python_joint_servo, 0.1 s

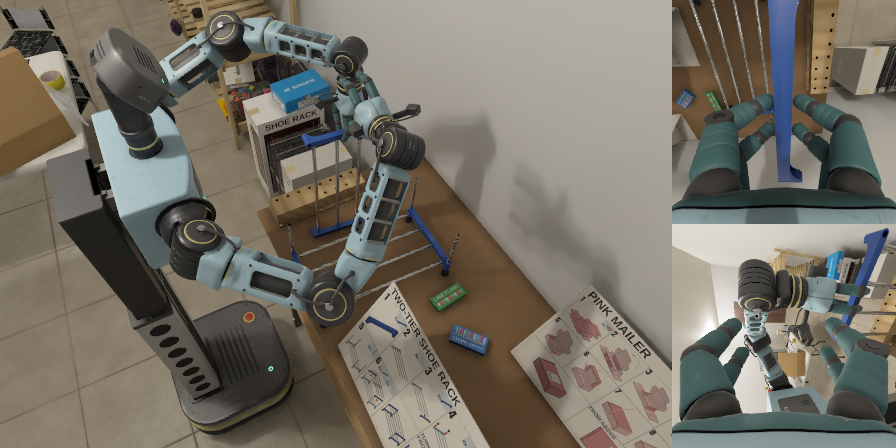R joints 69 45 -28 96 -58 74 -39, 490 -104 625, 12 96 -26, 10 -27 -96, 86, tips 18 -52 131, 19 50 131, -19 51 131, -19 -50 132. L joints 116 6 -108 61 -60 90 135, 535 16 424, -1 -1 -100, 10 100 -1, 19, tips 19 17 130, 19 -18 131, -19 -17 131, -19 17 130. Torso joints 812. Base. Camera 96 -802 1273, 26 53 -81, 89 -45 -1
right.servo_j([1.197, 0.788, -0.496, 1.684, -1.020, 1.287, -0.687])
right.gripper.move(0.086)
right.move_thumb(0.018, -0.052, 0.131)
right.move_index(0.019, 0.050, 0.131)
right.move_middle(-0.019, 0.051, 0.131)
right.move_ring(-0.019, -0.050, 0.132)
left.servo_j([2.020, 0.111, -1.888, 1.068, -1.043, 1.565, 2.361])
left.gripper.move(0.019)
left.move_thumb(0.019, 0.017, 0.130)
left.move_index(0.019, -0.018, 0.131)
left.move_middle(-0.019, -0.017, 0.131)
left.move_ring(-0.019, 0.017, 0.130)
torso.move(0.812)
base.move(0.000, 0.000, 0.000)

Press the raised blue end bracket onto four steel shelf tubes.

right.gripper.move(0.089)
right.move_thumb(0.018, -0.053, 0.131)
right.move_index(0.019, 0.053, 0.131)
right.move_middle(-0.019, 0.053, 0.131)
right.move_ring(-0.019, -0.053, 0.131)
left.gripper.move(0.035)
left.move_thumb(0.019, 0.025, 0.131)
left.move_index(0.019, -0.026, 0.131)
left.move_middle(-0.019, -0.026, 0.131)
left.move_ring(-0.019, 0.025, 0.131)
